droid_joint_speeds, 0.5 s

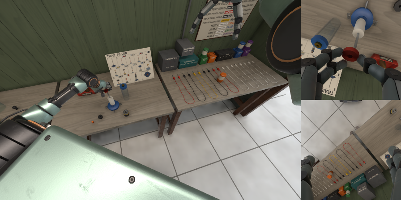R joints 111 -20 5 8 -115 -68, 622 -19 670, 0 0 -100, 0 100 0, 126, tips 0 -75 146, 12 74 147, -12 74 147. L joints -6 55 103 39 -69 -29, 496 511 259, 41 18 -89, -70 69 -19, 19, tips 0 19 145, 12 -21 147, -12 -14 145. Torso joints 894. Base. Camera 121 30 865, 54 21 -81, 37 -93 0

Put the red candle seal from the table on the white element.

[0.07, 0.00, -0.12, 0.02, 0.06, 0.00, 0.00, 0.000, 0.000, 0.000, 0.000, 0.000, 0.000, 0.000, 0.000, 0.000, 0.21, -0.16, -0.27, -0.09, -0.01, -0.17, 0.97, 0.000, 0.000, 0.000, 0.000, 0.000, 0.000, 0.000, 0.000, 0.000, 0.000, 0.000, 0.000, 0.000]
